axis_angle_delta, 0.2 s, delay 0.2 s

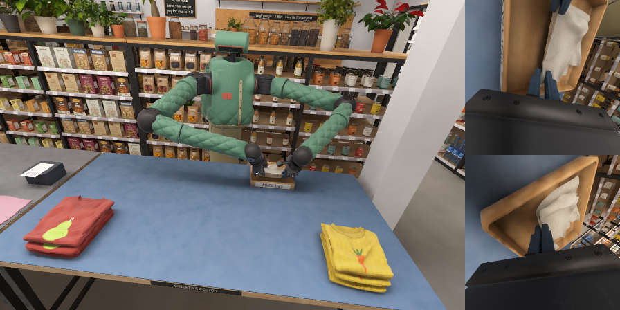R 654 89 51, -35 46 -82, -84 24 49, 3. L 685 199 51, -52 -8 -85, -83 24 49, 9. Base. Camera 1597 -281 711, -85 18 -49, 18 98 5

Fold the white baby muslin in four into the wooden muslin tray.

right position: 0.6 -0.1 -0.5; rotation: 0.81 0.57 0.12 0.4; gripper: 0.4
left position: 0.7 -0.1 -0.5; rotation: 0.70 0.72 0.06 0.4; gripper: 0.5
base: 0.0 0.0 0.0
